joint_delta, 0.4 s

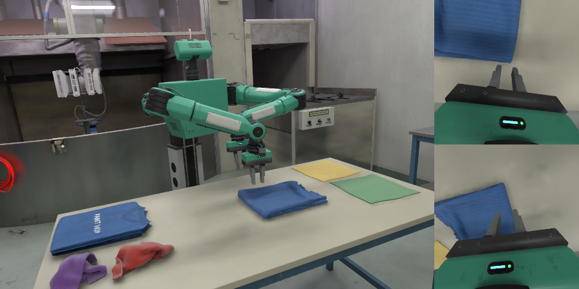R joints 97 22 -115 87 -81 68 -100, 631 -87 956, -1 1 -100, -32 -95 -1, 27. L joints 86 19 -102 119 70 -80 84, 440 -11 957, 16 -5 -99, -32 -95 -1, 24. Torso joints 700. Base. Camera 1447 -840 1383, -80 55 -23, 58 81 -7

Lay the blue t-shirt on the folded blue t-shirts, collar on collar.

R463528514508477426473535 L493446470449504451518538 B500500500
